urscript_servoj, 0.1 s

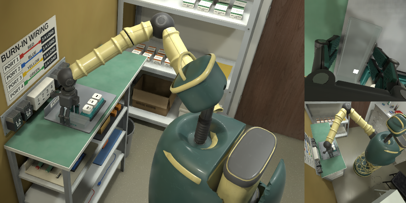R joints 124 23 50 102 -60 -62 45, 727 -36 34, 0 1 -100, 26 -97 -1, 76. Torso joints 517. Base. Camera -232 854 1203, 39 -67 -63, -82 -56 9
servoj([2.1726, 0.4018, 0.8705, 1.7846, -1.0518, -1.0812, 0.7872])
rq_move(82)
set_torso([0.517])
set_base([0.000, 0.000, 0.0000])

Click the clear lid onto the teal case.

rq_move(173)
